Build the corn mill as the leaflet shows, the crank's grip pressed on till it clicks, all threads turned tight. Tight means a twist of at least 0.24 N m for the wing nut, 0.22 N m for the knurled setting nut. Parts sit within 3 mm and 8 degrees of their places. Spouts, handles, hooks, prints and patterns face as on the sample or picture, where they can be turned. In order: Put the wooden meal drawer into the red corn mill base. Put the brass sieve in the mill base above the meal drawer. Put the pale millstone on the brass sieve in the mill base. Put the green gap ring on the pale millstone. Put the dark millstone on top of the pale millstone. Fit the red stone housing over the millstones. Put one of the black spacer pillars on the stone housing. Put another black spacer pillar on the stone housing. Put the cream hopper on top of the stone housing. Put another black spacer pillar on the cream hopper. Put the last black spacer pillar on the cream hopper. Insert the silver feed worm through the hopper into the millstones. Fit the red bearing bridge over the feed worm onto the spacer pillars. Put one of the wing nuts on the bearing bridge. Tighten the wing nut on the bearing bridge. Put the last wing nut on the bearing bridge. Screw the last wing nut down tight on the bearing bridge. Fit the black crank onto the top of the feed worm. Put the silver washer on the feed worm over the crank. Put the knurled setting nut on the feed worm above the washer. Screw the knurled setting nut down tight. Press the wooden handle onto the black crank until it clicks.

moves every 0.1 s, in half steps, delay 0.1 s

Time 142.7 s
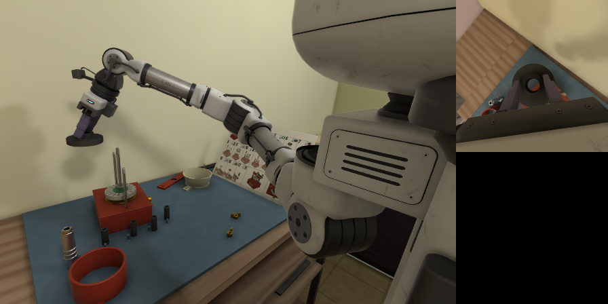C517 R405541412449586492483499599044e518525412

R590506518498468500500
R562516512500482498500
R540522508500490498500
R518528504
R508534502
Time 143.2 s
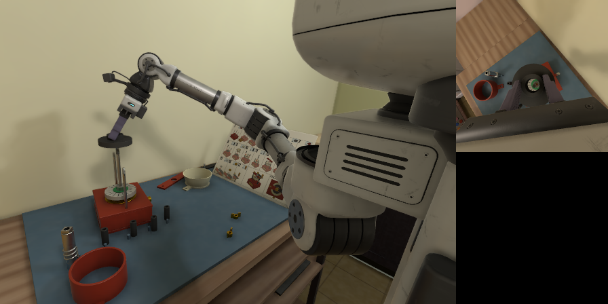C517 R419545415452586484467499594044e530530416

R502550500
R500566500
R500580500
R500582500
R500582500e512550506
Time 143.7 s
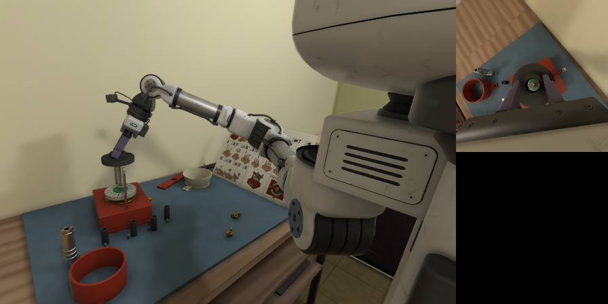C517 R419562415452586484467499594044e533539418

R500580500e508552506
R500566500e508542502
R500546500
R502526500
hold
